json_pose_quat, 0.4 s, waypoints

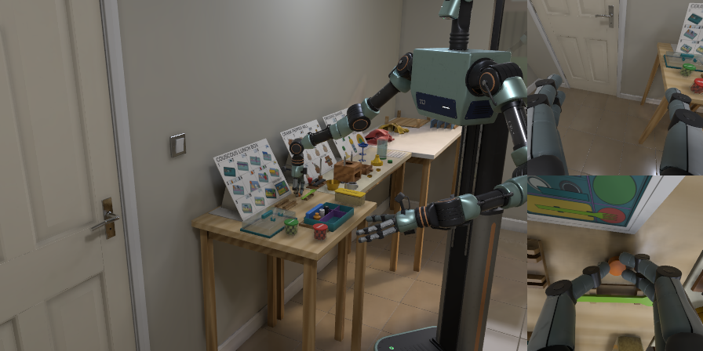R 420 -596 869, -3 -3 -100, -64 -77 4, 12, tips 0 -15 145, 12 13 147, -12 16 146. L 560 312 1082, 75 -58 -32, -62 -78 -4, 126, tips 0 75 145, 12 -74 147, -12 -74 147. Base. Camera 1244 1481 1661, -29 -91 -30, -95 30 -1
{"right": {"position": [0.420, -0.596, 0.869], "rotation": [0.017, 0.941, -0.339, -0.008], "gripper": 0.012, "thumb": [0.000, -0.015, 0.145], "index": [0.012, 0.013, 0.147], "middle": [-0.012, 0.016, 0.146]}, "left": {"position": [0.560, 0.312, 1.082], "rotation": [0.177, 0.764, -0.277, 0.556], "gripper": 0.126, "thumb": [0.000, 0.075, 0.145], "index": [0.012, -0.074, 0.147], "middle": [-0.012, -0.074, 0.147]}, "base": [0.000, 0.000, 0.000]}

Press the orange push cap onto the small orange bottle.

{"right": {"position": [0.473, -0.487, 0.959], "rotation": [0.023, 0.975, -0.221, -0.011], "gripper": 0.000, "thumb": [0.000, 0.009, 0.132], "index": [0.012, -0.006, 0.137], "middle": [-0.012, -0.004, 0.138]}, "left": {"rotation": [0.176, 0.763, -0.277, 0.556]}}
